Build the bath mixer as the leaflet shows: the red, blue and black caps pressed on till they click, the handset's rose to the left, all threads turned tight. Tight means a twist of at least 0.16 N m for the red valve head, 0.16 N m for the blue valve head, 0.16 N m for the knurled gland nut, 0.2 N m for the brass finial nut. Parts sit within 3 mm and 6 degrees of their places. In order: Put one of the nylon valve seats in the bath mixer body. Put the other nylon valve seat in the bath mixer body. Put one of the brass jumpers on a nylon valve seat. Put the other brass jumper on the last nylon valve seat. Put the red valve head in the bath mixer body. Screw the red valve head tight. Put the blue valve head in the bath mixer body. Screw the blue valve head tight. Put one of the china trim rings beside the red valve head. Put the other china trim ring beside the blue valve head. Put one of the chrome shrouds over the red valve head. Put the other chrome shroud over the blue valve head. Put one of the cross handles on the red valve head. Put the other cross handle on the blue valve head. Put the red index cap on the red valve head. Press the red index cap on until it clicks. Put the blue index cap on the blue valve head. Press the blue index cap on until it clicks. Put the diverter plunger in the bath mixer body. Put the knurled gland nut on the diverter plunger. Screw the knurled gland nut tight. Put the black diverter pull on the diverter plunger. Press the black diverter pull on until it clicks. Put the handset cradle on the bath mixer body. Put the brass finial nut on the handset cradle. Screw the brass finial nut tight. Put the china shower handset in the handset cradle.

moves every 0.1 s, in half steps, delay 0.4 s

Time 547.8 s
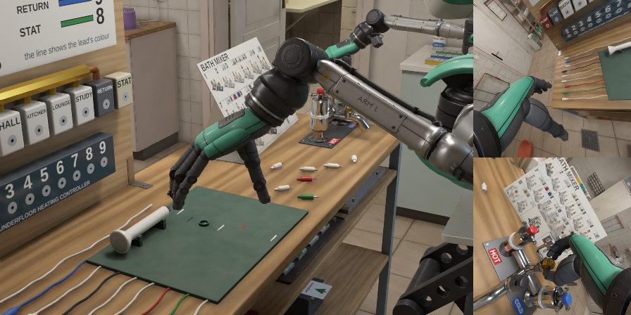C521 R570623717490598517401490498028t515526624i524567625m506569625r490540561l478540555e652577649 L493596453500600500600500499096t515512623i521394624m504394625r487393622l472396602e582578406

R500500500500502500500t500505500
Rt500499500i500496500m500495500
R500498500500502500500t500505499i499499500m500499500
R500500500500506500500t501512497i499497499m500496498r500500498l500501498
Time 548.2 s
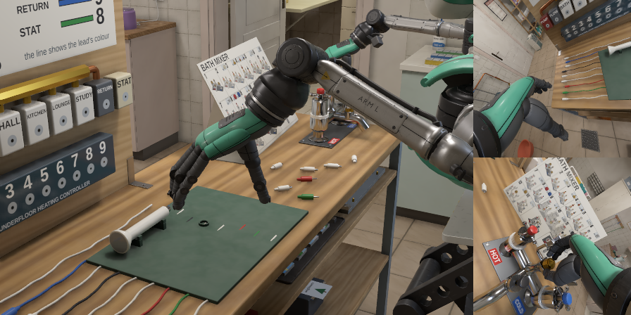C521 R570623717490598517401490499023t515528625i524565625m506565625r490540566l479539559e652577649 L493596453500600500600500499096t515512623i521394624m504394625r487393622l472396602e582578406

R500500500500514500500t502519495i499495498m500494497r500500497l501500497
R500500500500538500500t502518495i499493498m500493497r500500497l501500497
R498498499500564500500i499492498m499492497r500500497l501501497
R496498499502574501500r500500497l501500498
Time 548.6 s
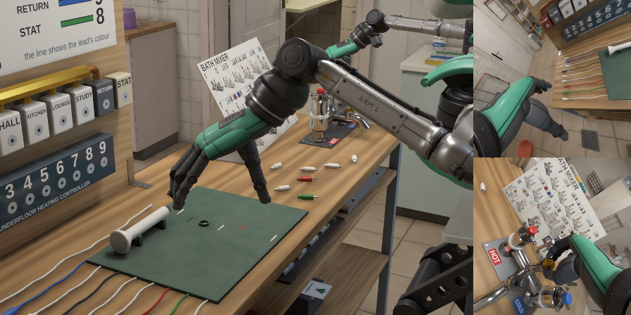C521 R570623717490598518401490501021t515529625i524564625m506564625r490540566l479539559e653577648 L493596453500600500600500499096t515512623i521394624m504394625r487393622l472396602e582578406

R494498498502576501500r500500497l500500498
R494498498502578501500r500500497l500500498
R494498500502586501500
R496496500502578501500r500501497l500501498e462490509
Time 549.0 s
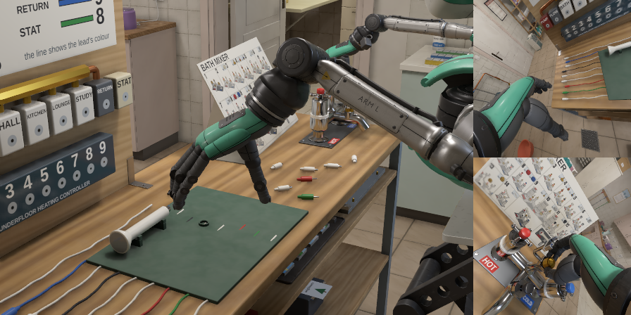C521 R570623717498598520409491540019t515530624i524564625m506564625r490540562l479540555e659577647 L493596453500600500600500499096t515512623i521394624m504394625r487393622l472396602e582578406

R496496500502544501500
hold
Rr499501499l500501499
R500496500500500500500
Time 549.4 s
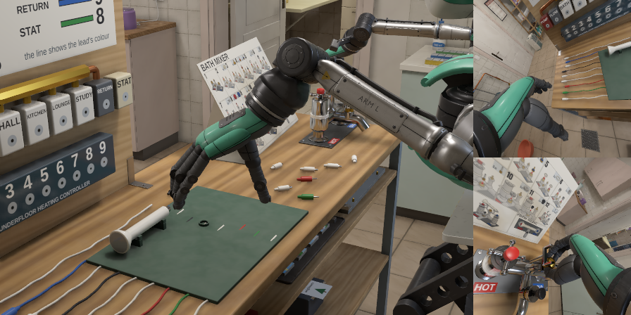C521 R570623717510598518449490585019t514530624i524564625m506564625r490540558l479540552e654576648 L493596454500600500600500499096t515512623i521394624m504394625r487393622l472396602e582578406

Rt502510497i499495498m500496498r500501500
R498496499500496500500t500502500i500499500m500499500r501500500l500499500
R500496500500480500500t500499500i500501500m500501500r501499500l500499501
R503500499498446499500t500499500i500502500m500502500
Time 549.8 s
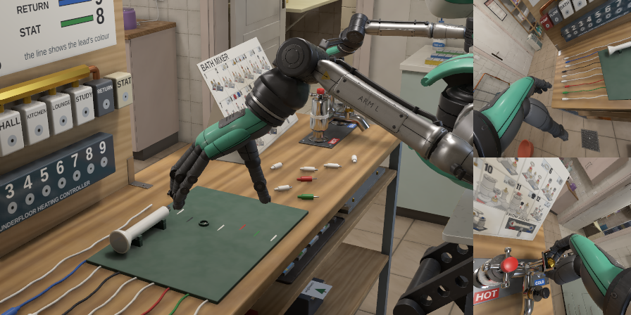C521 R570623717510598517451490586019t514530624i524564625m506564625r490541557l478541551e653576648 L493596454500600500600500499096t515512623i521394624m504394625r487393622l472396602e582578406

R505502498498422499500t500499500i500503500m500502500
R507502499498418499500t500498500i500503500m500502500
R506502502500420500500t500497500m500503500
R505502504499422502500m500502500r500500501
R504500501497422501500i500501500r499500503l501499502
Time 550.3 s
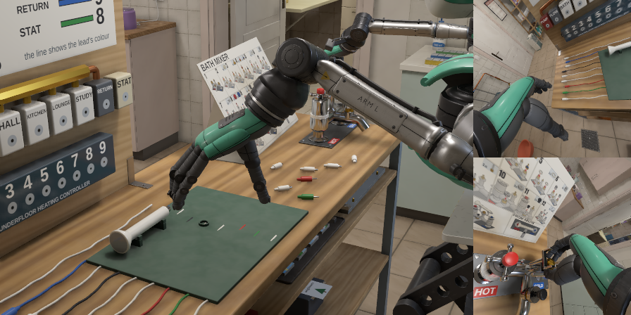C521 R570623716504598519424490564023t514527625i524566625m506566625r491541557l478540552e658576647 L493596453500600500600500499096t515512623i521394624m504394625r487393622l472396602e582578406

R502498501499440502500t501500500r499499504l501499505
R500498500499470502500m501500500r499500506
Rl500499503
Rr500501503l500500502
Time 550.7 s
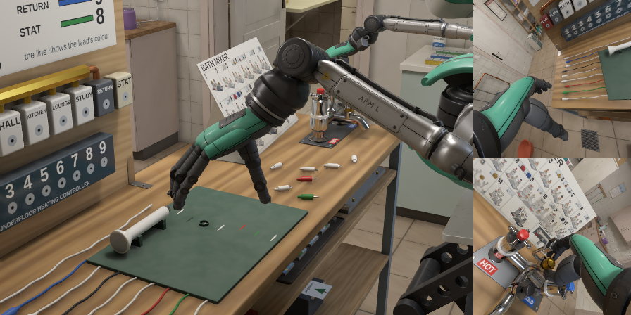C521 R570623717493598519401491512028t514525625i524568625m506569625r491540558l478540553e655577648 L493596453500600500600500499096t515512623i521394624m504394625r487393622l472396602e582578406

Rr500500502l500500502
Rt500507500i500496500m500495500r500500502l500500502
R500502500
Ri500496500m500494499
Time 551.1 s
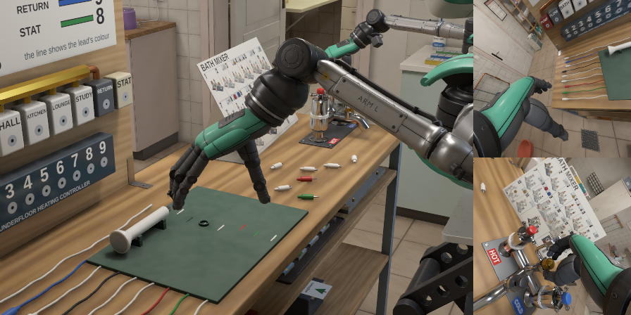C521 R570623717490598518401490499029t515525625i524568625m506569625r490540564l479539557e652577649 L493596453500600500600500499096t515512623i521394624m504394625r487393622l472396602e582578406

R501500498500502500500t500504499i499500500m500498499
R501500498500504500500t501511497i499497499m500496498r500500498l501501499
R501502498500504500500t502517495i499494498m499493497r500500497l501500497
R500500500500522500500t502518494i499492498m499491496r500500497l501500497
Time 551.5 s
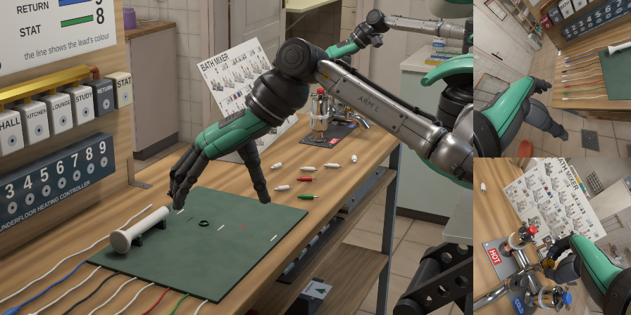C521 R570623717490598517401490499021t515529625i524565625m507565626r490540566l478539560e652577649 L493596453500600500600500499096t515512623i521394624m504394625r487393622l472396602e582578406

R498500499500550500500m499490496r500500497l501500497
R497500497500570500500r500500497
R497500497500576500500t502515495m500492497r500500497l500500498
R494498498502576501500t503516495i498492498m501491497r500500497l500500498
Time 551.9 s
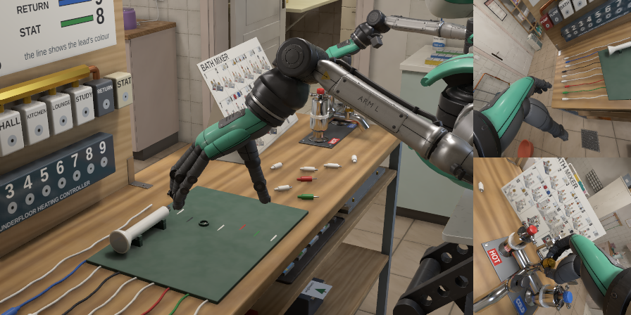C521 R570623717491598518401490507018t514531624i524564625m506565625r490540563l479539557e654577648 L493596454500600500600500499096t515512623i521394624m504394625r487393622l472396602e582578406

R494498500502580501500l500500498e484492507
R494496500502586501500r500501497l500501498
R496496500503566499500l500501498
R497496501503530499500
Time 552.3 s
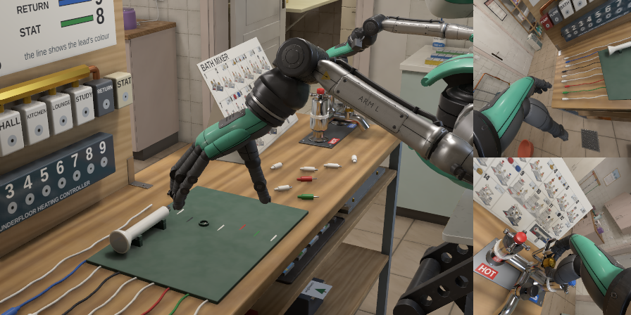C521 R570623717502598519418490557018t514532624i524564625m506565625r490540560l479539554e659577647 L493596453500600500600500499096t515512623i521394624m504394625r487393622l472396602e582578406

hold
Rr500501499l500501499
Rt503515496i499493498
R500496500500498500500t501507498i499497499m500496499
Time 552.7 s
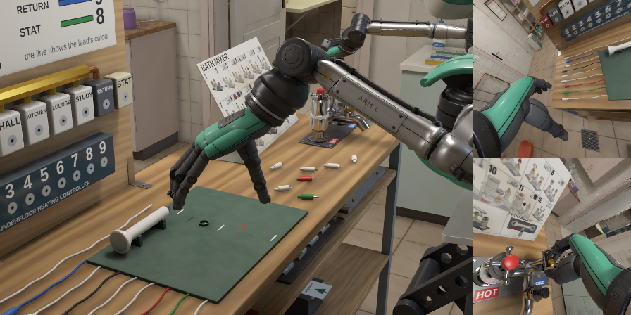C521 R570623717510598517451490586018t514531624i524564625m506565625r490541557l479540552e653576648 L492596454500600500600500499096t515512623i521394624m504394625r487393622l472396602e582578406

R498498499500494500500t499500500i500501500m500501500r500499501l500499501
R501498498498468499500t500499500
R503500497498434499500t500499500i500502500m500502500
R507502499498418499500t500499500i500503500m500502500
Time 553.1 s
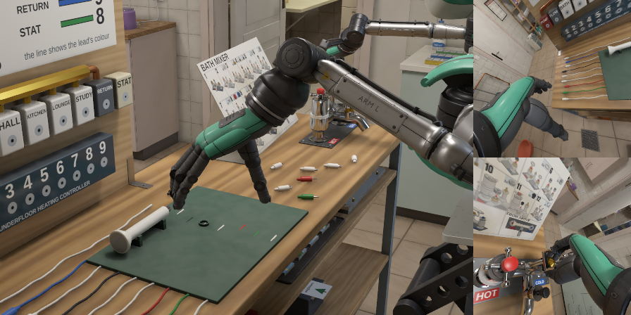C521 R570623717510598517450490586019t515531624i524564625m506565626r490542556l478541551e653576648 L493596454500600500600500499096t515512623i521394624m504394625r487393622l472396602e582578406

R508502501499418502500t500497500i500504500m500503500
R507502503499420502500i500502500
R505500504499422502500t500497500m500500499r500500501
R501500503497426501500r500499502l500500503e457494511
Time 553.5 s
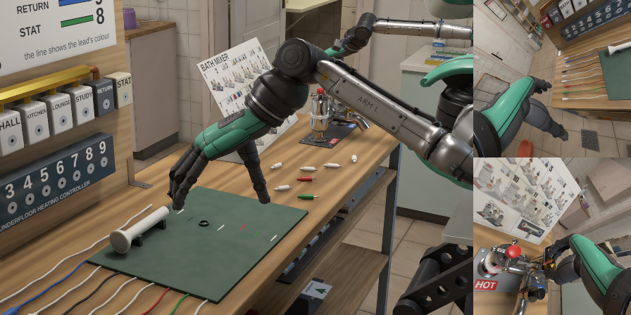C521 R570623716503598519420491560023t514529625i524566625m506568626r490541557l478540552e658577647 L493596453500600500600500499096t515512623i521394624m504394625r487393622l472396602e582578406

R500500500499450502500m500499500r500500505l501499503
Rt501500500r500500504l501498503
Rr500499503l501499504
Rr500500502
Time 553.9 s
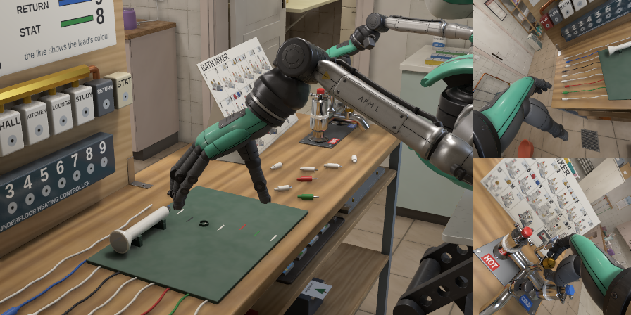C521 R570623717490598517401490502028t514525625i524569625m506569625r491540559l478540554e654577648 L493596453500600500600500499096t515512623i521394624m504394625r487393622l472396602e582578406

Rr500500502l500501503
hold
Rt500506500i500495500m500494500r499500502
Rl500500501
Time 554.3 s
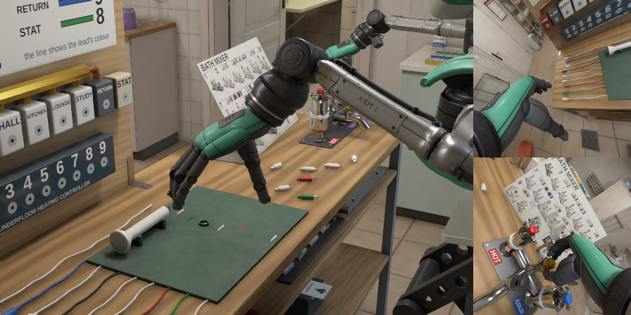C521 R570623717489598517401489499028t515525625i524569625m506569626r491540563l479539558e653576648 L493596453500600500600500499096t515512623i521394624m504394625r487393622l472396602e582578406

R500498500t500506500i500495500m500494500
R499498502500502500500t500503499i500499500m500498499
Rt501510497i499497499m500495497r500501499l501500498
R500498500501504498500t501516495i499495498m499492496r500500497
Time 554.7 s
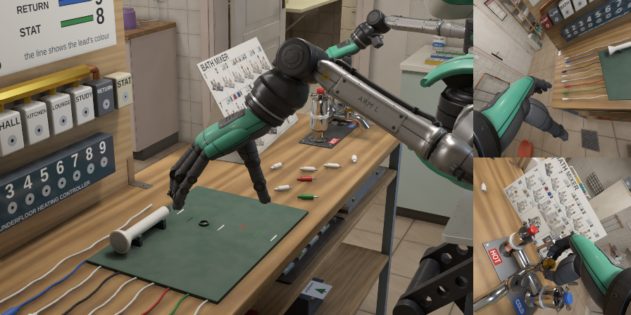C521 R570623717489598517401489499021t515528625i524565625m506565626r490540565l479539559e653576648 L493596453500600500600500499096t515512623i521394624m504394625r487393622l472396602e582578406

R498498499501520498500t501517495i499494498l501500497
R498498499500548500500t500512497i499495499m500493498r500500497
R498498499500568500500t500513497m500493498r500500497l501500497
R496498499502576501500t501515495i499494498m500492497
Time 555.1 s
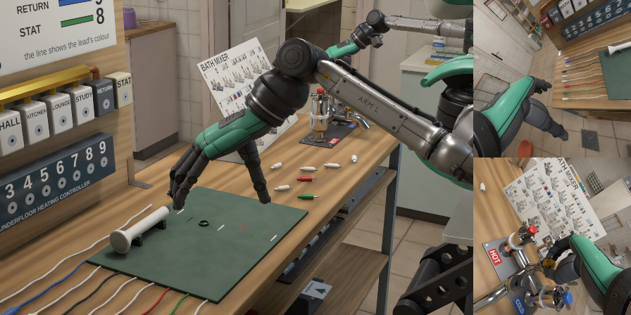C521 R570623717490598517400490500019t515530624i524563625m506565625r490540564l479539558e653576648 L493596453500600500600500499096t515512623i521394624m504394625r487393622l472396602e582578406

R496498499502578501500t501516495i499493498m499490496r500501497l500500498
R496498500502580501500t501517495l500500498
R496496500502586501500r500501497l500500498
R497494501502568501500m500490496l500501498
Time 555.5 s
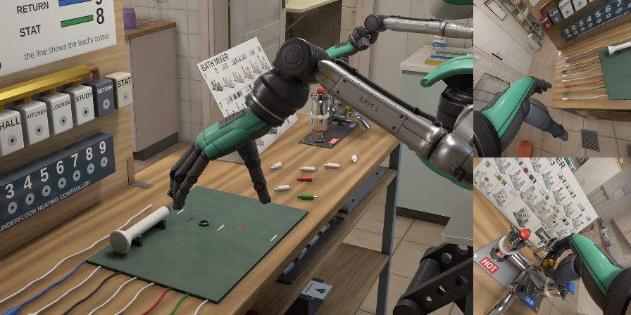C521 R570623717499598519410491543018t515530625i523563625m506565626r490540561l479539555e658576647 L493596453500600500600500499096t515512623i521394624m504394625r487393622l472396602e582578406

R497494501503534499500
Rr500501499l500501499
hold
Rt502515495i499495498m500492496l500501499
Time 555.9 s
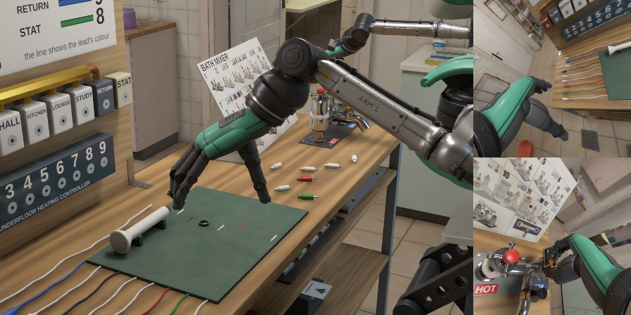C521 R570623717509598517447490584018t515530625i524562625m506564626r490541557l479540553e654576648 L493596454500600500600500499096t515512623i521394624m504394625r487393622l472396602e582578406

R500496500500498500500t501507498i500498499m500496498
R500496500500494500500t499500500i500501500m499500500r500499500l500499500
R503496499500470500500t500499500m500501500l500499501
R505500498498436499500t500499500i500502500m500502500
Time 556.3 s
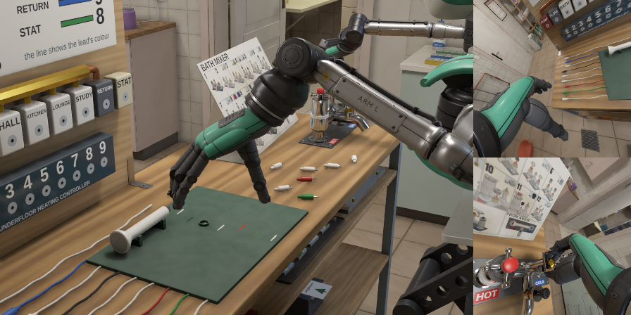C521 R570623717511598517450490586018t515530625i524562625m506564625r490542557l478541551e653575648 L493596454500600500600500499096t515512623i521394624m504394625r487393622l472396602e582578406

R507504499498420499500t500499500i500503500m500503500
R506504500498418499500t499498500i500504500m500504500
R506502502498420499500t499497500i500504500
R506502502497422501500i500502500m500501500r500500501l501500501
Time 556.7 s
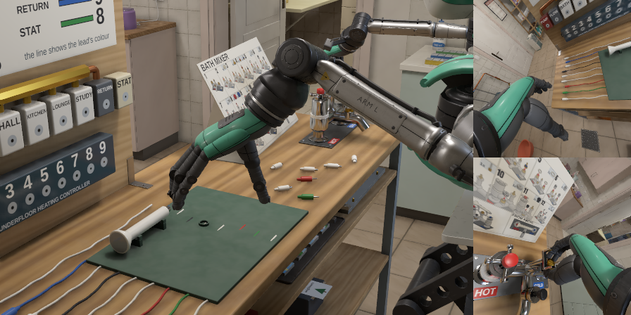C521 R569623716507598519431491572022t515527625i524564625m506566626r490541557l478540552e656576648 L493596453500600500600500499096t515512623i521394624m504394625r487393622l472396602e582578406

R504500501497424501500t500499500r500500504e462494509
R500500500499448502500r500499504l501499505
R498496499499478504500r500500506
R501502498r500500504
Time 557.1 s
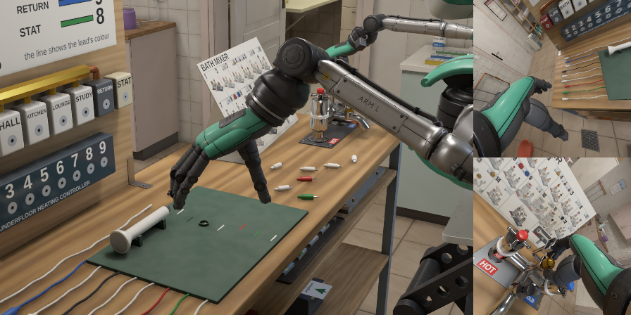C521 R570623717496598519403491522029t514525625i524568625m506569626r490541557l478540552e657577648 L493596453500600500600500499096t515512623i521394624m504394625r487393622l472396602e582578406

R502500501500500500500r500501503l500500502
Rt501504500m500498500r500500503l500500503
R501500498t501507500i500496501m500494500
hold
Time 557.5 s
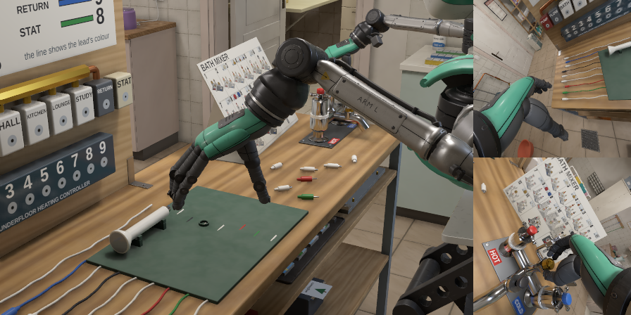C521 R570623717490598517401490498029t514525625i524568625m506569626r490540564l479539557e652576649 L493596453500600500600500499096t515512623i521394624m504394625r487393622l472396602e582578406

R500500500500502500500t500501499i500495500m500495499
R500500500t501507498i500498499m500498499r500500499l500500499
R500500500500504500500t501514496i499496498m500495498r500500497l500500497
R501500498500508500500t502520495i499494498m500493497l501500497
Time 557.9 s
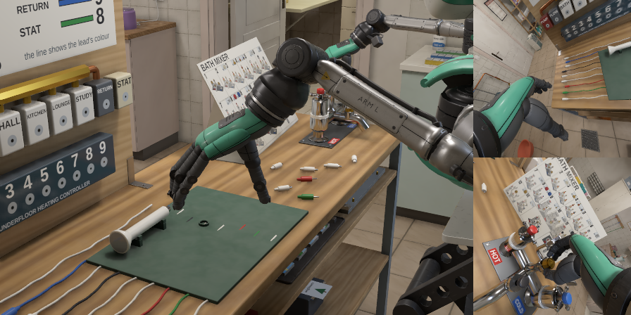C521 R570623717490598517401490498022t515528625i524565626m506565626r490540566l479539560e652576649 L493596453500600500600500499096t515512623i521394624m504394625r487393622l472396602e582578406

R501500498500532500500t502519495i499493498m500492497r500500497l501501497
R499500497501558498500r500500497l501501498
R497500497503572499500m500491496l500500498
R494500498502576501500i498492498r500500497l500500498
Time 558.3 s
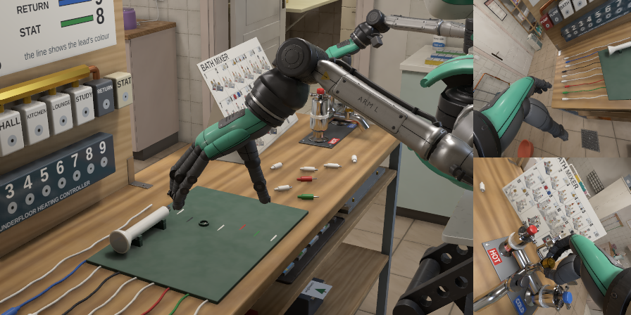C521 R570623717491598518401490502019t514530624i524564625m506564625r490540564l479539557e653576648 L493596454500600500600500499096t515512623i521394624m504394625r487393622l472396602e582578406

R494498498501578503500l500500498
R496498500502584501500r500500497l500501498
R496496500504584501500
R496496500504554500500t503517494r499501498l500501498
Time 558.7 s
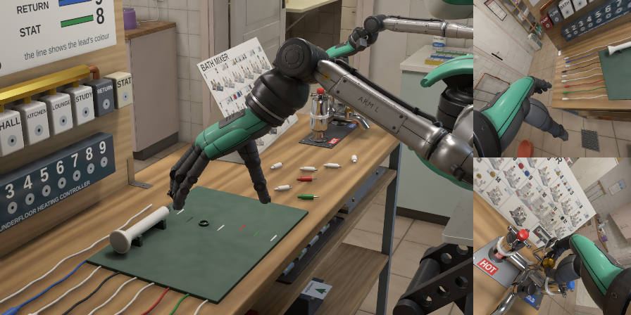C521 R570623717502598519417491554019t514531625i524564625m507565625r491540560l479540554e659576647 L493596453500600500600500499096t515512623i521394624m504394625r487393622l472396602e582578406

R497496501503520499500
hold
Rr500501499l500501499
Rt503513496i499494498m499493497
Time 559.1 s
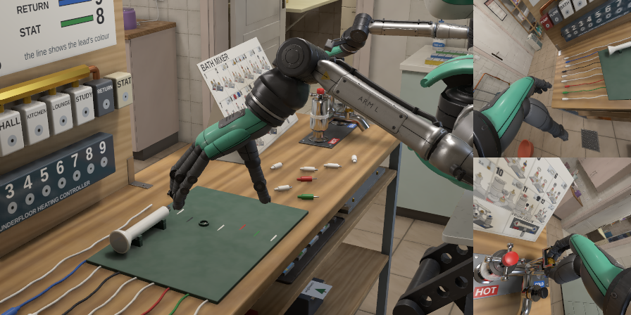C521 R570623716510598518450490586019t514531624i523564625m507565625r490541557l479541552e654576648 L492596454500600500600500499096t515512623i521394624m504394625r487393622l472396602e582578406

R500496500500498500500t501505499i500498499m500498499l500499500
R500498500500488500500t499500500i500501500m500501500r500499501l500499501
R501498498498458499500t499499500i500501500m500502500
R505500498498426499500t500499500i500502500m500502500
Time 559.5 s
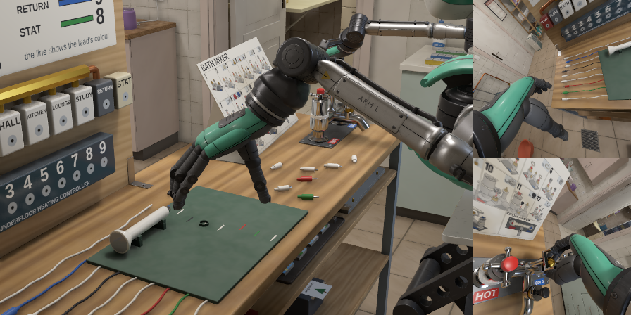C521 R570623717511598518450490586019t515530624i523564625m506564625r490541556l478542551e653575648 L493596454500600500600500499096t515512623i521394624m504394625r487393622l472396602e582578406

R506502500498416499500t500498500i500503500m500502500
R506502500498420499500t500497500i500503500m500503500
R506502502497422501500
R506500502497422501500m500501500r500500503l500500502e476494506
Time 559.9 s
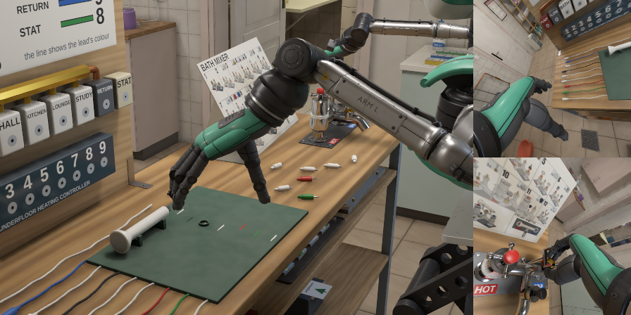C521 R570623716506598519427491568023t514528625i523566625m506567626r490541557l478541552e657576647 L493596453500600500600500499096t515512623i521394624m504394625r487393622l472396602e582578406

R502500501499432502500t501499500m500499500r500499504l500500503
R499498502499460502500r500500507l500500504
R500502500499486502500r500500505l501498505
hold
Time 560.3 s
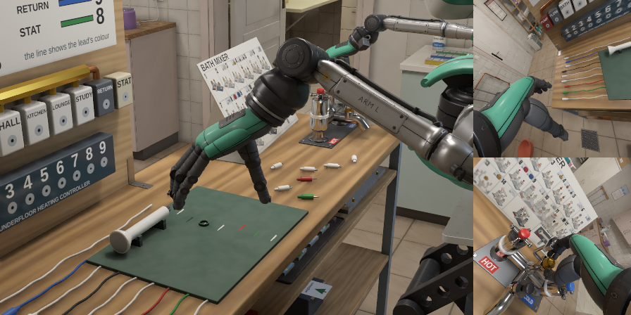C521 R571623717495598519402491516029t514525625i523569625m506570626r490540558l478541552e656576648 L493596453500600500600500499096t515512623i521394624m504394625r487393622l472396602e582578406

Rr500500502l501499503
hold
Rt500502500i500499500m500498500
Rt500506500i500495500m500494500
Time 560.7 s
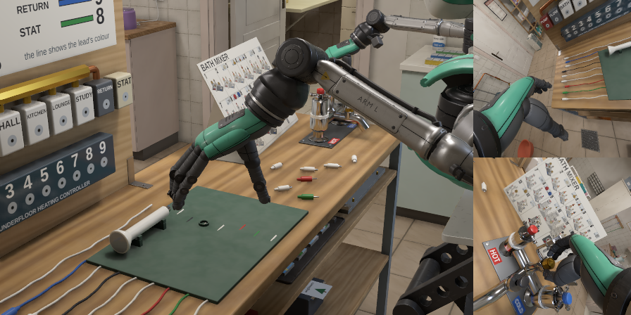C521 R570623717490598518401490498029t515525625i523569625m506569626r490540565l479539558e653576648 L493596453500600500600500499096t515512623i521394624m504394625r487393622l472396602e582578406

hold
R500498500500502500500t500505500i500495500m500495500
Rt500504499i500499500m500497499
R501500498498504499500t501511496i499496498m500495497r500501498l500500498
R501500498498506499500t501514495i499494498m500493496r500500497
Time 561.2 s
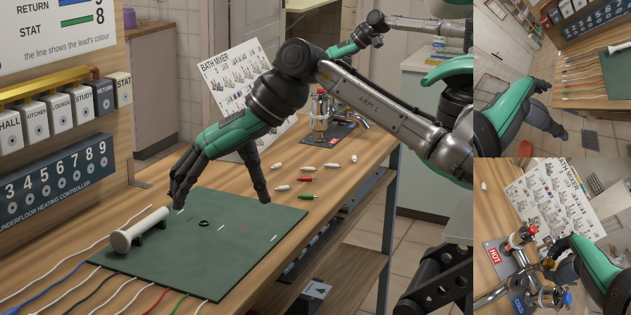C521 R570623717490598518401490498022t515528625i524566625m506566626r490540566l479539560e653576648 L493596453500600500600500499096t515512623i521394624m504394625r487393622l472396602e582578406

R500498500500528500500t501512496i499495498r500500497l501500497
R499498497501556498500t502511497m500494498r500500497
R499498497503572499500r500500497l501501498
R497496497502576501500t502512497i499494499m500493498r500500497l500500498
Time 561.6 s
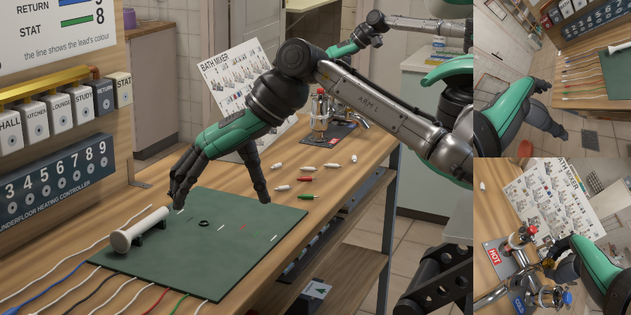C521 R570623717491598517401490502019t515530624i523565625m506565625r490540564l479539558e653576648 L493596454500600500600500499096t515512623i521394624m504394625r487393622l472396602e582578406

R497496497502576501500t502514496i499493498m500492497r500500497l500500498
R494496498502582501500t503515495i499492498m499491496l500500498
R494496500502586501500r500501497l500501498
R496494500504558501500l500501498e467490508
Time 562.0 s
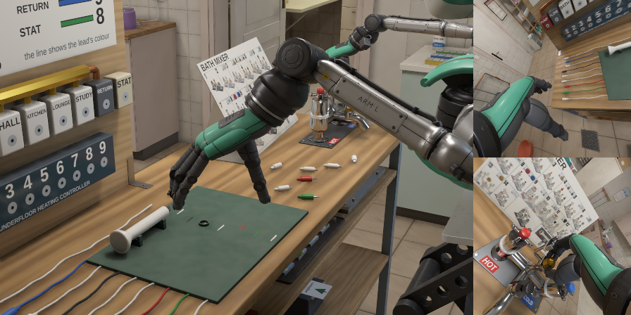C521 R570623717499598520409491541019t515531624i524565625m506565625r490540561l479540556e659576647 L493596453500600500600500499096t515512623i521394624m504394625r487393622l472396602e582578406

R498494499503522499500l500501498
Rr499501499
hold
Rt501512497i499494499m500494498
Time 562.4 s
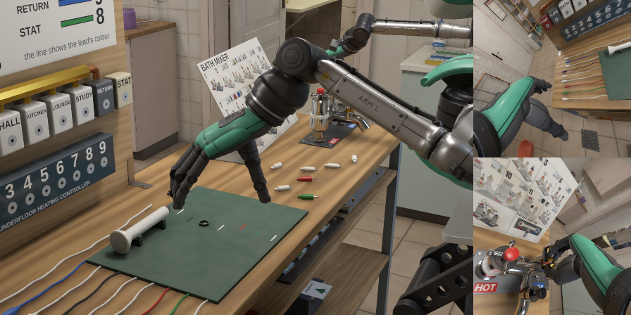C521 R570624717509598517449490585018t515531624i524564625m505564625r490541558l479541552e654575648 L493596454500600500600500499096t515512623i521394624m504394625r487393622l472396602e582578406

R499496497500498500500t500505499i500498499m500498499r501500500
R499496497500492500500t500499500i500501500m500501500
R501498498500462500500t500499500m500501500
R503500497498428499500t500499500i500502500m500502500
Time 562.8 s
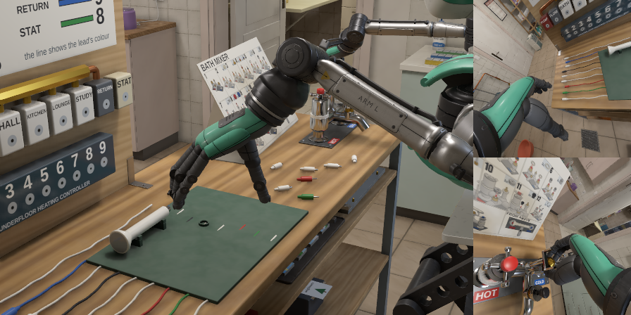C521 R570623717510598517450490586019t515530624i524565625m505564625r490542557l478541551e653575648 L493596454500600500600500499096t515512623i521394624m504394625r487393622l472396602e582578406

R507502499498416499500t500498500i500503500m500501500
R508500501498418499500i500502500m500501499
R507502503497422501500
R505502504497422501500
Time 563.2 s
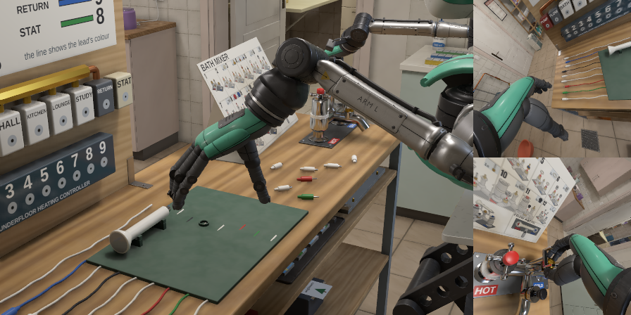C521 R570623716506598519428491569022t515529624i524566625m505566626r491542557l478541551e657576647 L493596453500600500600500499096t515512623i521394624m504394625r487393622l472396602e582578406

R501500503499430502500
R500498500499458502500
R500500500499484502500t500499500r499499502l500499501
Rm501501501r499500503l500499503
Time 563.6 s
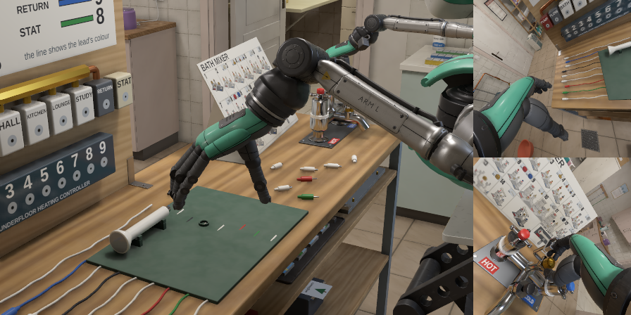C521 R571623717495598519402491517026t515527624i524568625m505568625r491542557l478541551e656576648 L493596453500600500600500499096t515512623i521394624m504394625r487393622l472396602e582578406

Rr499500503
Rt500503500i500497500m501498500r500499508l501499507
R501500498500502500500t500504500i500496500m500495500
Rt500504500i500496500m500495500
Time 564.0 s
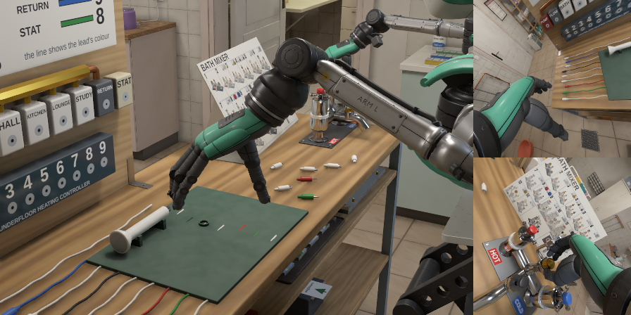C521 R570623717490598517401490498026t515526624i524568625m506568625r490541558l478540553e652577649 L493596453500600500600500499096t515512623i521394624m504394625r487393622l472396602e582578406

R502500501500502500500t501500500m500498500l500500501
R502500501500504500500t501506498i499498499m500497498r500500499
R500500500500506500500t501513496i499496498m500494497r500500497l500500497
R500500500500512500500t501516495i499494498m500492496
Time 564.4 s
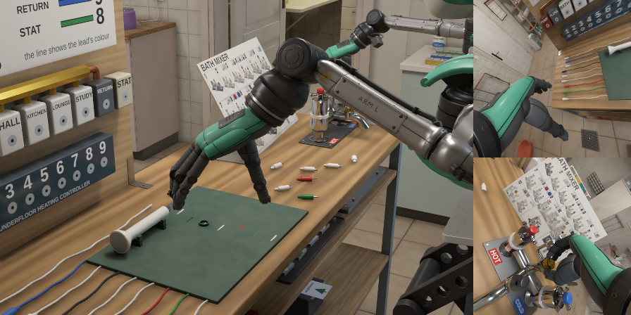C521 R570623717490598517401490499021t515528624i524564625m506565626r490540566l479539559e653577648 L493596453500600500600500499096t515512623i521394624m504394625r487393622l472396602e582578406

R501498498501538498500t501512497i499495499m500493498r500500497
R499498497501564498500t501509498i499497500m499495498r500500497l501501498
R498498499502574501500i499496499m499494498r500500497l501501498
R498498499502576501500t501511497i499495498m499492497r500500497l501501498e511492500
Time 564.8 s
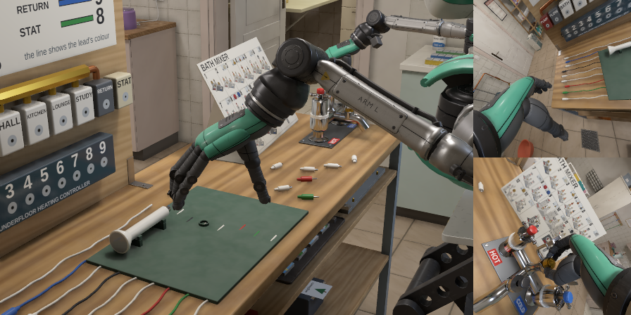C521 R570623717492598518401490508018t515531623i524563624m507565625r490540563l479539557e654577648 L493596453500600500600500499096t515512623i521394624m504394625r487393622l472396602e582578406

R496498499502580501500t501513496i499494498r500500497l500500498
R496498500502586501500i499493498m500491496l500500498
R497496501504576501500t501514496i499492498m500490496r500501498l500500498
R500494500504544501500r500501498l500501498
